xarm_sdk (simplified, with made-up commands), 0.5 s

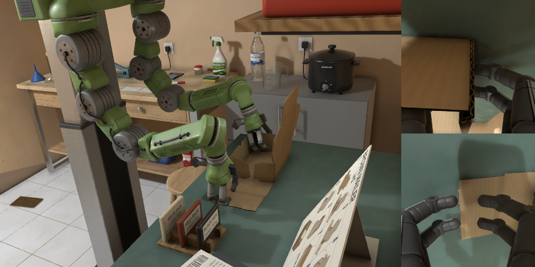R 515 -182 32, 0 25 -97, 0 97 25, 25, tips 18 -20 131, 18 20 131, -18 20 131, -18 -20 130. L 531 183 15, 38 -3 -92, 1 100 -3, 5, tips 18 10 129, 18 -11 129, -18 -11 130, -18 10 128. Base. Camera 911 -1050 672, -43 81 -41, 90 43 -9
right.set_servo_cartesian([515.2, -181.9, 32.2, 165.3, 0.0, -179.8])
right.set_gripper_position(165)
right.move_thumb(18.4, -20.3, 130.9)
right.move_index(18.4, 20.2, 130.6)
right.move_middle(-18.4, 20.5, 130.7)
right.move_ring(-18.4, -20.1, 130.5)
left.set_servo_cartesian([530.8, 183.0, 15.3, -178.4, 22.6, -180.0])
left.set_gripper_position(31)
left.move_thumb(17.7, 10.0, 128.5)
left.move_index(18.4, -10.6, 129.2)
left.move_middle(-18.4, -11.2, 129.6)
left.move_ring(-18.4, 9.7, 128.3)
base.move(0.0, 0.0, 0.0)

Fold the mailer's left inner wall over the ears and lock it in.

right.set_servo_cartesian([528.1, -101.1, 94.7, 173.2, 4.2, -181.4])
right.move_index(18.4, 20.3, 130.5)
right.move_middle(-18.4, 20.5, 131.0)
right.move_ring(-18.4, -19.6, 130.5)
left.set_servo_cartesian([530.0, 183.0, 12.8, -178.4, 22.3, -179.9])
left.set_gripper_position(0)
left.move_thumb(18.7, 2.0, 122.5)
left.move_index(18.4, -0.5, 124.2)
left.move_middle(-18.4, -2.2, 125.6)
left.move_ring(-18.4, -3.2, 118.9)
base.move(0.1, 0.0, 0.0)
